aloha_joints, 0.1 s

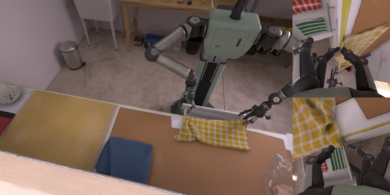R joints 79 44 -119 131 -53 -66 -95, 449 -174 872, 62 1 -79, -17 -97 -15, 34, tips 0 -27 145, 23 103 129, 0 25 146, -23 102 129. L joints 79 78 -117 123 -18 -9 -69, 458 238 883, 41 -49 -77, 89 2 46, 0, tips 0 7 145, 23 -77 145, 0 -9 148, -23 -77 146. Torso joints 787. Base. Camera 1230 -285 1979, -59 -14 -79, -23 97 1
[1.371, 1.362, -2.034, 2.140, -0.318, -0.164, -1.197, 0.00, 0.000, 0.007, 0.145, 0.023, -0.077, 0.145, 0.000, -0.009, 0.148, -0.023, -0.077, 0.146, 1.383, 0.773, -2.072, 2.286, -0.919, -1.158, -1.661, 0.27, 0.000, -0.027, 0.145, 0.023, 0.103, 0.129, 0.000, 0.025, 0.146, -0.023, 0.102, 0.129, 0.787, 0.000, 0.000, 0.000]

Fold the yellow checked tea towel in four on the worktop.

[1.371, 1.362, -2.034, 2.140, -0.318, -0.164, -1.197, 0.00, 0.000, -0.005, 0.140, 0.023, -0.077, 0.146, 0.000, 0.013, 0.138, -0.023, -0.077, 0.146, 1.386, 0.764, -2.097, 2.258, -0.853, -1.153, -1.719, 0.27, 0.000, -0.027, 0.145, 0.023, 0.103, 0.128, 0.000, 0.025, 0.147, -0.023, 0.102, 0.129, 0.787, 0.000, 0.000, 0.000]
